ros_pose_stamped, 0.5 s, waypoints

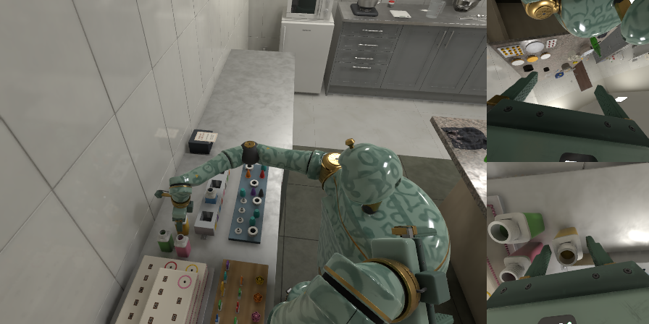R 658 -258 895, 14 -2 -99, -10 -100 0, 68. L 183 264 1436, -84 -25 -48, -5 -84 54, 110. Base. Camera 483 421 1846, -8 -72 -69, -99 11 0
right_pose: {position: {x: 0.6581, y: -0.2578, z: 0.8946}, orientation: {x: 0.996, y: -0.048, z: 0.069, w: 0.004}}
right_gripper: {position: 0.0676}
left_pose: {position: {x: 0.1830, y: 0.2642, z: 1.4360}, orientation: {x: 0.846, y: -0.157, z: -0.452, w: 0.234}}
left_gripper: {position: 0.1100}
base: {forward: 0.0000, left: 0.0000, turn_left: 0.000}

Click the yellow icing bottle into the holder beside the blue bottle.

right_pose: {position: {x: 0.6580, y: -0.2580, z: 0.9001}, orientation: {x: 0.996, y: -0.048, z: 0.069, w: 0.004}}
right_gripper: {position: 0.0386}
base: {forward: 0.0000, left: -0.0001, turn_left: 0.000}
